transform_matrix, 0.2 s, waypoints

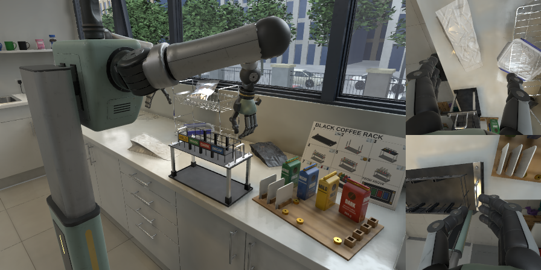R 477 -282 314, 0 15 -99, 2 -99 -15, 20, tips 0 -19 145, 23 18 147, 0 18 147, -23 18 147. L 575 416 310, 0 0 -100, 98 -20 0, 126, tips 0 76 145, 23 -74 147, 0 -74 147, -23 -74 147. Base. Camera -325 -874 661, 66 67 -34, 71 -71 -2
right matrix: 1.000 0.020 0.001 0.477 0.020 -0.989 0.147 -0.282 0.004 -0.147 -0.989 0.314; gripper: 0.020; thumb: 0.000 -0.019 0.145; index: 0.023 0.018 0.147; middle: 0.000 0.018 0.147; ring: -0.023 0.018 0.147
left matrix: 0.197 0.980 -0.004 0.575 0.980 -0.197 -0.001 0.416 -0.002 -0.004 -1.000 0.310; gripper: 0.126; thumb: 0.000 0.076 0.145; index: 0.023 -0.074 0.147; middle: 0.000 -0.074 0.147; ring: -0.023 -0.074 0.147
base: 0.000 0.000 0.000

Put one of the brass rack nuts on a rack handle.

right matrix: 1.000 0.018 -0.011 0.477 0.020 -0.989 0.148 -0.282 -0.008 -0.148 -0.989 0.318; index: 0.023 0.018 0.146
left matrix: 0.203 0.979 -0.005 0.575 0.979 -0.203 0.002 0.416 0.001 -0.005 -1.000 0.310
base: 0.000 0.000 -0.001
